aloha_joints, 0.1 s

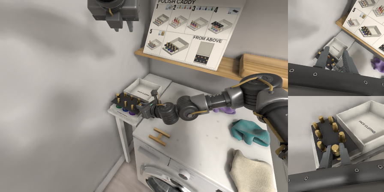R joints 87 26 -117 110 0 -43 -81, 607 -8 69, 69 56 -46, 63 -77 0, 19. L joints 148 8 -105 100 -71 4 -3, 566 38 469, 78 -8 -63, -11 -99 -1, 35. Torso joints 703. Base. Head -3 41. Camera 135 -4 556, 75 -4 -66, -5 -100 0
[2.583, 0.145, -1.826, 1.741, -1.239, 0.076, -0.046, 0.32, 1.515, 0.452, -2.042, 1.914, 0.000, -0.749, -1.410, 0.17, 0.703, 0.000, 0.000, 0.000, -0.052, 0.720]

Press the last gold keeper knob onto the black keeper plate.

[2.582, 0.146, -1.826, 1.742, -1.238, 0.075, -0.045, 0.32, 1.523, 0.451, -2.039, 1.917, -0.020, -0.745, -1.393, 0.08, 0.703, 0.000, 0.000, 0.000, -0.051, 0.719]
